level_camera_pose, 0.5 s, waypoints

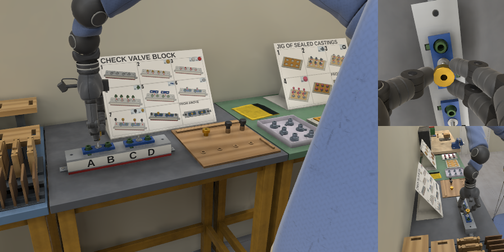R -272 408 914, 1 100 1, -18 -1 98, 16, tips 0 -19 176, 15 19 178, -15 19 178. Camera 520, 0 39 92, 100 0 0
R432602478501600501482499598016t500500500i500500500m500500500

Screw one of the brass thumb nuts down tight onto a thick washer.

R432603479500600501480499598001t500505498i500495499m500496499
